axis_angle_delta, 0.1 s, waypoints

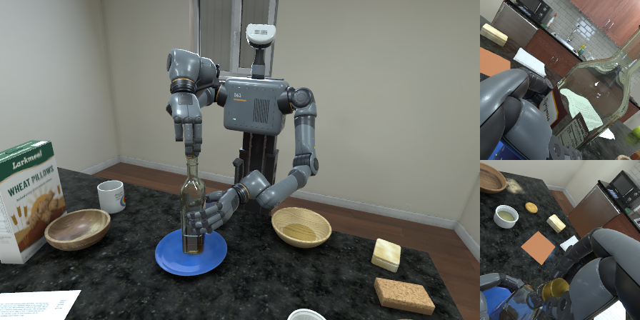R 716 21 1218, 1 1 -100, 85 53 1, 23, tips 17 24 124, 25 62 124, 6 64 124, -14 43 56. L 719 20 1037, 43 -87 -24, -90 -44 0, 55, tips 17 -11 123, 27 -82 125, 6 -84 124, -16 -85 121. Camera 1251 315 1422, -89 -28 -36, -32 95 6

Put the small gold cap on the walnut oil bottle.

right position: 0.0 0.0 0.0; rotation: -0.38 0.93 -0.04 0.4; gripper: 0.9; thumb: 0.3 3.4 -1.2; index: -0.1 -1.6 -0.6; middle: 0.0 -1.7 -0.8; ring: 0.0 0.0 0.0
left position: 0.1 0.0 -0.1; rotation: 0.82 0.46 0.35 0.4; gripper: 4.1; thumb: 0.4 -4.0 -1.1; index: 0.1 2.0 -0.3; middle: 0.0 1.3 -0.2; ring: -0.4 0.5 0.0
